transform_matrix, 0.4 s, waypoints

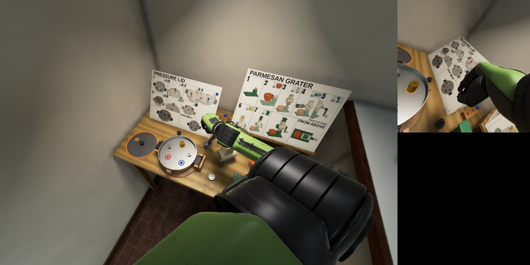R 444 -346 179, 30 -13 -95, 92 -24 32, 7, tips 15 34 124, 24 54 125, 6 57 125, -10 43 57. Base. Head -37 54. Camera 107 -45 772, 46 -35 -81, -61 -80 0
matrix: 0.265 0.917 0.299 0.444 0.963 -0.236 -0.128 -0.346 -0.047 0.322 -0.946 0.179; gripper: 0.007; thumb: 0.015 0.034 0.124; index: 0.024 0.054 0.125; middle: 0.006 0.057 0.125; ring: -0.010 0.043 0.057
base: 0.000 0.000 0.000
head: -0.650 0.950

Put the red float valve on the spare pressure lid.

matrix: 0.265 0.917 0.298 0.445 0.963 -0.236 -0.129 -0.345 -0.048 0.321 -0.946 0.179; gripper: 0.000; thumb: 0.016 0.040 0.122; index: 0.023 0.050 0.124; middle: 0.006 0.055 0.124
base: 0.000 0.000 0.209
